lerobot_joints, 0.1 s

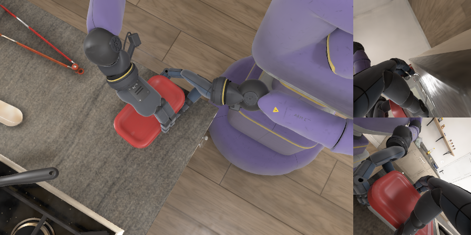R joints 31 71 -37 106 106 -56 -70, 424 -329 975, 21 8 -97, 14 98 11, 83, tips 17 -16 101, 26 93 106, 7 93 106. L joints 48 -17 -91 68 -12 -18 -19, 366 -319 937, 80 -52 -32, 55 84 0, 72, tips 16 9 105, 26 -79 106, 7 -79 106. Torso joints 410. Camera 563 -186 1799, -19 -10 -98, -51 86 1
{"right_j1.pos": 30.8, "right_j2.pos": 71.0, "right_j3.pos": -37.4, "right_j4.pos": 105.9, "right_j5.pos": 106.1, "right_j6.pos": -55.9, "right_j7.pos": -70.5, "right_grip.pos": 100, "right_thumb_x.pos": 16.9, "right_thumb_y.pos": -16.2, "right_thumb_z.pos": 101.2, "right_index_x.pos": 26.3, "right_index_y.pos": 92.7, "right_index_z.pos": 106.4, "right_middle_x.pos": 7.2, "right_middle_y.pos": 92.7, "right_middle_z.pos": 106.4, "left_j1.pos": 48.1, "left_j2.pos": -16.8, "left_j3.pos": -91.5, "left_j4.pos": 67.8, "left_j5.pos": -11.9, "left_j6.pos": -18.1, "left_j7.pos": -18.9, "left_grip.pos": 87, "left_thumb_x.pos": 16.3, "left_thumb_y.pos": 8.7, "left_thumb_z.pos": 104.9, "left_index_x.pos": 26.3, "left_index_y.pos": -78.7, "left_index_z.pos": 106.4, "left_middle_x.pos": 7.2, "left_middle_y.pos": -78.7, "left_middle_z.pos": 106.4, "t1.pos": 409.6}

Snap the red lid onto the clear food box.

{"right_j1.pos": 30.6, "right_j2.pos": 71.3, "right_j3.pos": -37.2, "right_j4.pos": 106.1, "right_j5.pos": 106.6, "right_j6.pos": -55.6, "right_j7.pos": -70.6, "right_grip.pos": 95, "right_thumb_x.pos": 17.1, "right_thumb_y.pos": -9.4, "right_thumb_z.pos": 103.2, "right_index_x.pos": 26.3, "right_index_y.pos": 81.2, "right_index_z.pos": 108.6, "right_middle_x.pos": 7.2, "right_middle_y.pos": 85.7, "right_middle_z.pos": 107.5, "left_j1.pos": 48.1, "left_j2.pos": -16.9, "left_j3.pos": -91.5, "left_j4.pos": 67.5, "left_j5.pos": -11.9, "left_j6.pos": -17.9, "left_j7.pos": -18.8, "left_grip.pos": 83, "left_thumb_x.pos": 16.6, "left_thumb_y.pos": 5.9, "left_thumb_z.pos": 105.2, "left_index_x.pos": 26.3, "left_index_y.pos": -77.7, "left_index_z.pos": 106.4, "left_middle_x.pos": 7.2, "left_middle_y.pos": -78.2, "left_middle_z.pos": 106.4, "t1.pos": 409.7}
